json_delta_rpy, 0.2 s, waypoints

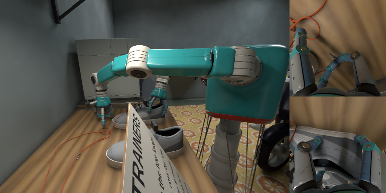R 370 172 54, 9 39 -92, -99 16 -3, 92, tips 0 -57 123, 59 0 123, 0 48 123, -54 0 123. L 616 298 26, 0 2 -100, 78 63 1, 0, tips 0 6 112, 90 0 114, 0 -7 113, -91 0 113. Base. Camera 100 817 364, 43 -85 -30, -89 -45 -3

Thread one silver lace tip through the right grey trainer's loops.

{"right": {"position": {"x": 0.6, "y": 0.8, "z": -0.6}, "rotation": {"roll": 0.2, "pitch": 0.4, "yaw": -0.5}, "grip": 0.61, "thumb": {"thumb_x": 0.0, "thumb_y": 37.0, "thumb_z": -6.0}, "index": {"index_x": -46.0, "index_y": -12.0, "index_z": -9.0}, "middle": {"middle_x": -2.0, "middle_y": -35.1, "middle_z": -9.9}, "ring": {"ring_x": 48.0, "ring_y": -11.0, "ring_z": -14.0}}, "left": {"position": {"x": 0.0, "y": 0.0, "z": 16.0}, "rotation": {"roll": -0.3, "pitch": 0.4, "yaw": -0.4}, "thumb": {"thumb_x": 0.0, "thumb_y": -11.0, "thumb_z": -9.0}, "index": {"index_x": -3.9, "index_y": 0.0, "index_z": 3.2}, "middle": {"middle_x": 0.0, "middle_y": 17.0, "middle_z": -14.0}, "ring": {"ring_x": 1.9, "ring_y": 0.0, "ring_z": 1.8}}, "base": {"forward": 0.0, "left": 0.1, "turn_left": -0.1}}
